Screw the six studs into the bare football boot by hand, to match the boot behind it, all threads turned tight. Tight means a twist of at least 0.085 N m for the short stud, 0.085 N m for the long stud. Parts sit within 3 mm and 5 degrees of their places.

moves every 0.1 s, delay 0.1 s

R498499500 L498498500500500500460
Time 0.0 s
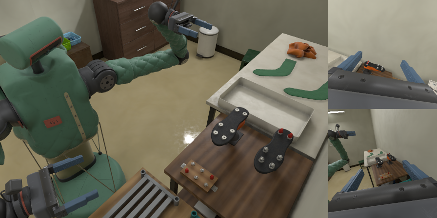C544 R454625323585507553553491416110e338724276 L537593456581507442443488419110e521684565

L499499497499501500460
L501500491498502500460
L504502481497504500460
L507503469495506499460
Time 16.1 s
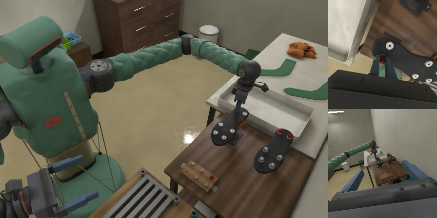C544 R454625323585507553553491416110e337724276 L587686447500600500457500410015e530661556

L500500500499557499500
L500500500500557500500
L500500500500557500500
L500500499500558499500
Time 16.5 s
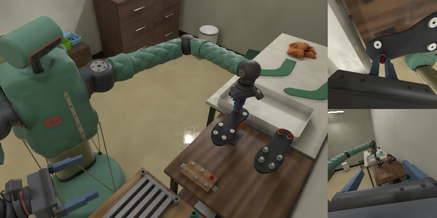C544 R454625323585507553553491416110e337724276 L587687447500600500402500479015e530661556

Re502502500 L500500499499557499500e502498497
L499500499500557500500
L499500499500563500500
L499500499500563500500
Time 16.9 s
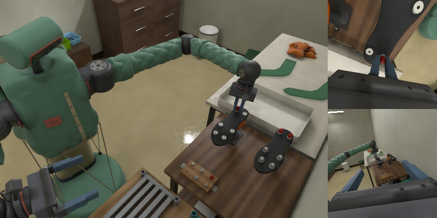C544 R454625323585507553553491416110e337724276 L587687447500600501416500554015e530660556

L499500499500558500500
L499500499499557500500
L499500499499558500500
L499500499500556500500
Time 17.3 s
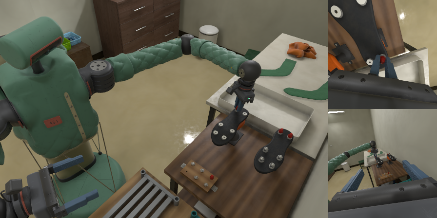C544 R454625323585507553553491416110e337724276 L588687447500600500475500597015e530660556

L499500499500551499500
L499500499500544499500
L499500499500532500500
L499500500500519500500
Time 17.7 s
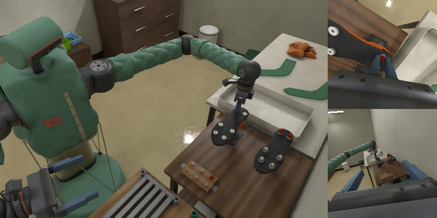C544 R454625323585507553553491416110e337724276 L588687447500600500544500590015e530661556

L499500499500509500500
hold
hold
L499500500499495499510
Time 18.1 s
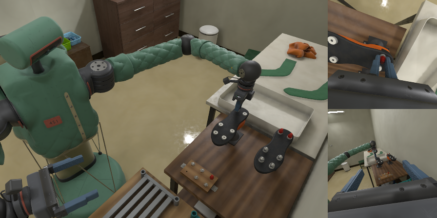C544 R454625323585507553553491416110e337724276 L587687447500600500559500580015e531661555

L499500500499488499509
L499499500500476500500
L498497500500465500500
L498497500500455500500
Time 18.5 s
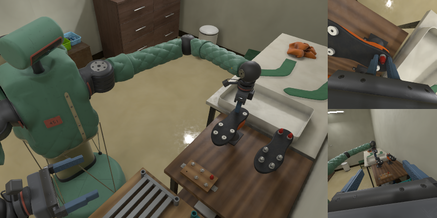C544 R454625323585507553553491416110e337724276 L588687447500600500544500590024e530661556

L498497500500447500500
L499498500500444500500
Re503503501 L499498500500443500500e502498496
L499498500500444500500
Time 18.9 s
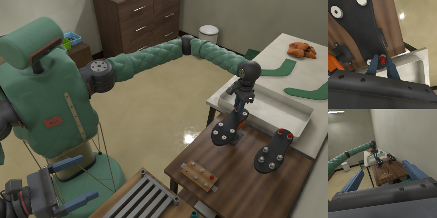C544 R454625323585507553553491416110e337724276 L588687447500600500465500594024e531661555

L498497500499440499500
L498498500500439500500
L498498501500442500500
L499498500500443500500
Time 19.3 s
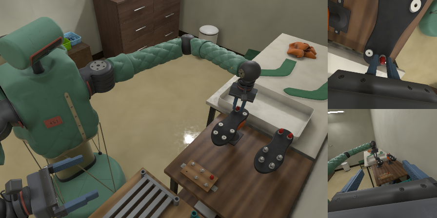C544 R454625323585507553553491416110e338724276 L587687447500600500408500539024e530660556

L499498500500444500500
L499498500500443500500
L498497500500443499500
L498498500500444499500
